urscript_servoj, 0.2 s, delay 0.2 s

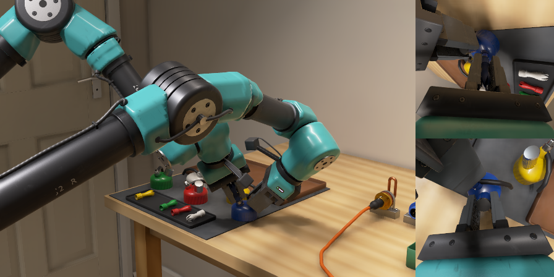R joints -8 65 51 21 82 -132, 741 -57 899, -33 60 -73, 71 66 23, 21. L joints -27 50 104 -78 35 164, 692 -37 922, 47 9 -88, -85 32 -42, 14. Camera -9 -993 1366, 53 81 -26, 83 -55 -1
servoj([-0.1431, 1.1349, 0.8893, 0.3696, 1.4327, -2.3120]) # right
rq_move(198) # right
servoj([-0.4628, 0.8737, 1.8183, -1.3577, 0.6045, 2.8641]) # left
rq_move(216) # left

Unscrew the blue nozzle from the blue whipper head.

servoj([-0.1438, 1.1354, 0.8897, 0.3663, 1.4326, -2.3094]) # right
rq_move(255) # right
servoj([-0.4632, 0.8743, 1.8192, -1.3637, 0.6072, 2.8798]) # left
rq_move(176) # left
